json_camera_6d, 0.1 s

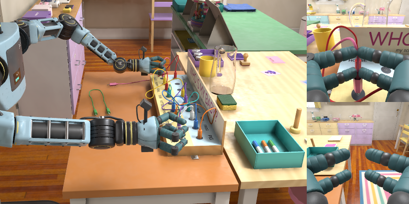R 92 75 959, 100 -2 9, 9 42 -90, 19, tips 19 -18 109, 19 18 109, -19 18 109, -19 -18 109. L 66 -173 1774, 100 -1 9, 9 42 -90, 0, tips 19 6 109, 19 -8 109, -19 -8 109, -19 8 109. Base. Camera 696, 2 -91 -42
{"right": {"position": [0.092, 0.075, 0.959], "rotation": [0.020, -0.909, -0.416, 0.091, 0.416, -0.905], "gripper": 0.019, "thumb": [0.019, -0.018, 0.109], "index": [0.019, 0.018, 0.109], "middle": [-0.019, 0.018, 0.109], "ring": [-0.019, -0.018, 0.109]}, "left": {"position": [0.066, -0.173, 1.774], "rotation": [0.027, -0.906, -0.423, 0.090, 0.424, -0.901], "gripper": 0.000, "thumb": [0.019, 0.006, 0.109], "index": [0.019, -0.008, 0.109], "middle": [-0.019, -0.008, 0.109], "ring": [-0.019, 0.008, 0.109]}, "base": [0.000, 0.000, 0.000]}

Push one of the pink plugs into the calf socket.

{"right": {"position": [0.092, 0.075, 0.959], "rotation": [0.020, -0.909, -0.417, 0.091, 0.417, -0.904], "gripper": 0.019, "thumb": [0.019, -0.018, 0.110], "index": [0.019, 0.017, 0.109], "middle": [-0.019, 0.018, 0.109], "ring": [-0.019, -0.019, 0.109]}, "left": {"position": [0.061, -0.165, 1.775], "rotation": [0.029, -0.906, -0.423, 0.090, 0.423, -0.901], "gripper": 0.000, "thumb": [0.019, -0.001, 0.102], "index": [0.019, 0.005, 0.100], "middle": [-0.019, 0.005, 0.099], "ring": [-0.019, -0.004, 0.100]}, "base": [0.000, 0.000, 0.000]}
